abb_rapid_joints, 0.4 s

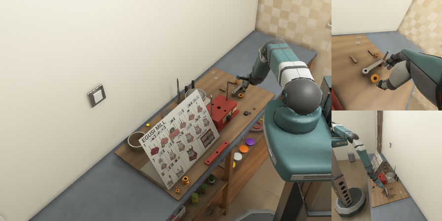R joints 90 94 58 -12 26, 92 -665 93, 26 -10 -96, -34 -94 0, 48, tips 15 16 124, 24 78 125, 6 78 125. Torso joints 965. Base. Camera 412 760 1378, 7 -70 -71, -100 -2 -8
MoveAbsJ [89.7,94.4,57.8,-12.2,25.7], vmax, fine, tool0;
g_MoveTo 47.7;
Set_thumb [15.3,15.5,124.3];
Set_index [23.6,78.2,125.2];
Set_middle [6.1,78.3,125.1];
Set_torso [964.5];
Set_base [0.0,0.0,0.0];

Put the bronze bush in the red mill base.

MoveAbsJ [89.1,101.4,48.2,-9.4,25.5], vmax, fine, tool0;
g_MoveTo 47.9;
Set_thumb [15.5,15.4,124.3];
Set_index [23.5,78.7,125.6];
Set_middle [6.1,78.5,125.1];
